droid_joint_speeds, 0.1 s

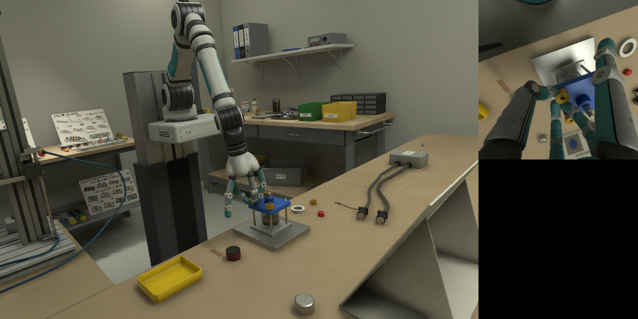R joints 21 39 107 18 30 -49, 572 -155 114, 14 11 -98, 96 23 16, 14, tips 0 -15 145, 95 -31 143, -1 18 145, -11 7 144, -90 -29 145. Torso joints 741. Camera 1165 -801 465, -68 69 -25, 73 68 -8

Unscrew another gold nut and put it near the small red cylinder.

[-0.02, -0.01, 0.00, -0.08, 0.01, -1.87, 1.00, 0.000, -0.032, 0.019, -0.017, 0.007, 0.019, -0.027, 0.052, 0.015, -0.026, 0.003, 0.011, 0.000, 0.000, 0.000, 0.000]
